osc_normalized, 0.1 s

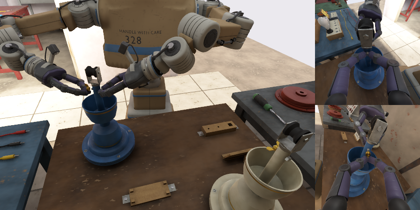R 436 -190 973, 33 88 -34, 92 -22 31, 0, tips 0 -6 146, 0 7 147. L 448 -127 986, -17 -86 -49, -98 19 -1, 3, tips 0 10 145, 0 -10 146. Base. Camera 889 9 1263, -79 3 -61, 4 100 1

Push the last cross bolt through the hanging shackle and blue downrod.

[0.008, 0.010, -0.003, 0.000, 0.000, 0.000, 1.00, 0.000, 0.000, 0.000, 0.000, 0.000, 0.000, 0.000, 0.000, 0.000, 0.000, 0.000, 0.000, 1.00, 0.000, 0.000, 0.000, 0.000, 0.000, 0.000, 0.000, 0.000, 0.000]
